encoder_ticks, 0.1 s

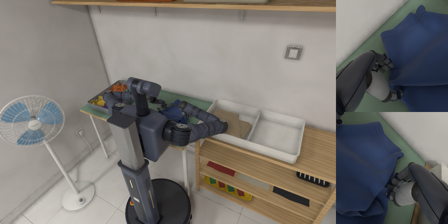R joints 67 25 -81 109 36 -80 71, 518 4 801, 1 4 -100, 97 23 2, 0, tips 16 38 123, 20 53 125, 4 52 125, -13 47 122, -28 49 109. L joints 72 63 -86 120 44 -62 64, 514 232 798, 1 -3 -100, -100 7 -1, 60, tips 15 -10 125, 21 -84 125, 4 -85 125, -13 -84 122, -27 -87 109. Torso joints 582. Base. Camera -640 -687 1880, 64 48 -60, 54 -84 -9
2814,2330,1130,3292,2453,1133,2851,0,16,38,123,20,53,125,4,52,125,-13,47,122,-28,49,109,2862,2767,1071,3419,2548,1342,2779,60,15,-10,125,21,-84,125,4,-85,125,-13,-84,122,-27,-87,109,582,0,0,2048

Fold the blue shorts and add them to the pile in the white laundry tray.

2814,2330,1130,3292,2453,1133,2851,0,17,49,119,20,47,123,4,48,124,-13,47,122,-28,49,109,2845,2765,1068,3412,2531,1354,2792,60,15,-10,124,21,-85,125,4,-85,125,-13,-85,122,-28,-87,109,582,0,0,2048
